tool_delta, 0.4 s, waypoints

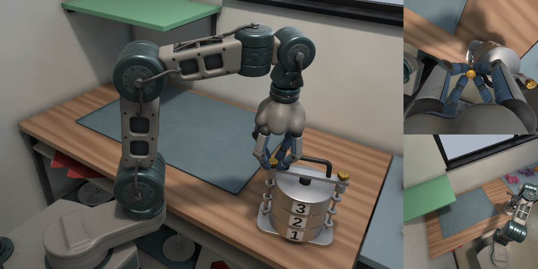R 175 476 628, 0 100 0, 65 0 -76, 20, tips 0 -19 158, 20 0 158, 0 21 158, -22 0 158. Base. Camera 667, 1 55 84, 100 -2 0

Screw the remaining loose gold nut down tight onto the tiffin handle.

R500500507500500501481t500525482i460500472m500461472r540500473 B500500500
